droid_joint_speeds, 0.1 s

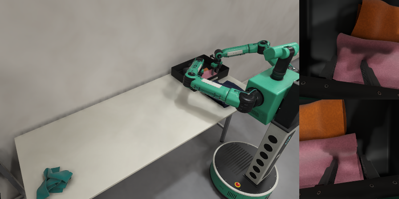R joints 96 31 -107 84 -83 77 -129, 666 -171 877, 0 0 -100, 0 -100 0, 54. L joints 91 21 -100 79 93 -81 58, 668 72 876, 0 0 -100, 1 -100 0, 54. Torso joints 576. Base. Camera -436 1293 2039, 64 -40 -65, -56 -83 -3

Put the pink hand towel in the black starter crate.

[0.05, 0.01, 0.03, 0.01, 0.03, 0.05, 0.00, 0.51, 0.04, 0.01, 0.03, 0.02, 0.02, -0.05, 0.01, 0.51, 0.000, 0.000, 0.000, 0.00]
